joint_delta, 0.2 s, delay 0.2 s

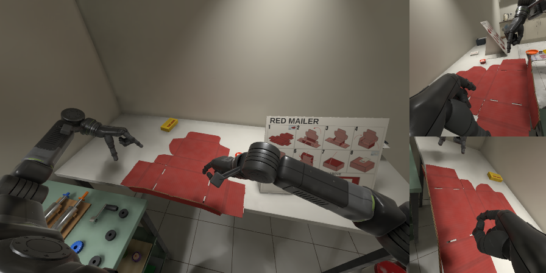R joints 73 15 -77 110 56 -70 42, 376 113 936, -10 7 -99, 62 78 0, 0, tips 32 78 95, 29 110 122, 5 40 64, -10 38 59, -22 38 55. L joints 22 66 -1 61 120 -98 -58, 382 500 941, -14 -49 -86, -67 68 -29, 67, tips 14 9 124, 15 -102 125, 6 -43 75, -10 -40 66, -21 -39 60. Torso joints 291. Base. Head 22 38. Camera 92 36 1391, 70 30 -65, 38 -93 -1

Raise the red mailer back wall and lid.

R505440489440487507505500t500500500i500500500m500500500r500500500l500500500 L621463433365496440632501t501500500i501499500m500500499r500501500l500500500 B500500500
